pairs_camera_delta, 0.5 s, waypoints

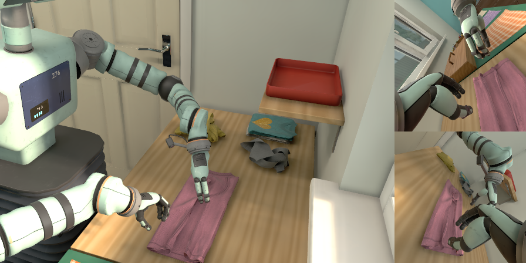R -107 225 826, 17 84 51, 67 -48 57, 27, tips 13 20 104, 17 59 105, 3 60 105. L 13 171 891, 13 90 41, -12 -40 91, 27, tips 13 -20 105, 18 -60 105, 4 -59 106. Base. Camera 723, 2 -85 -52

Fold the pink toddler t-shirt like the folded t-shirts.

R: position x=-2 y=+39 z=+31 rotation rx=-5.8 ry=-19.2 rz=-6.4 grip=+1 thumb thumb_x=+0 thumb_y=-1 thumb_z=+0 index index_x=+0 index_y=+1 index_z=+0 middle middle_x=+0 middle_y=+1 middle_z=+0 | L: position x=-12 y=+109 z=-58 rotation rx=+7.3 ry=+17.1 rz=+9.7 thumb thumb_x=+0 thumb_y=+1 thumb_z=+0 index index_x=+0 index_y=-1 index_z=+0 middle middle_x=+0 middle_y=-1 middle_z=+0 | base forward=+0 left=+0 turn_left=+0.0
